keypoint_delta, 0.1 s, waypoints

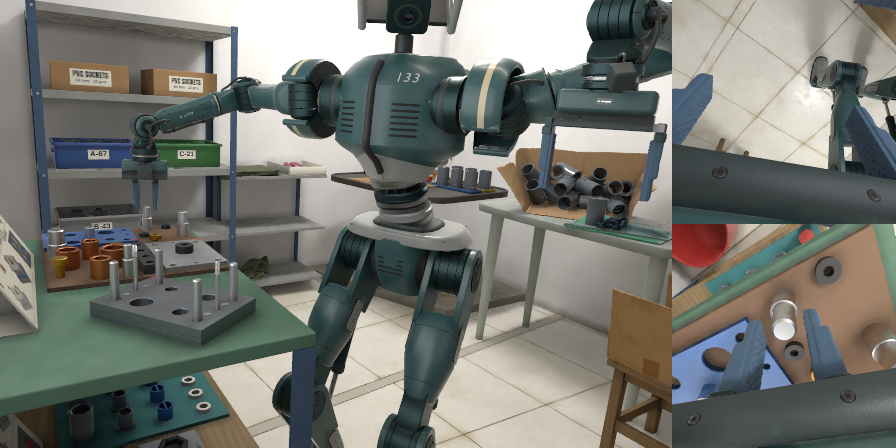R -490 283 1328, 0 100 0, 96 0 28, 32. L 344 82 664, 0 100 0, -83 0 55, 110. Base. Camera 361, 1 22 97, 100 -5 0

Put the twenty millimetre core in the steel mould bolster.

R500514500531501510469501492 L500500500 B500500500
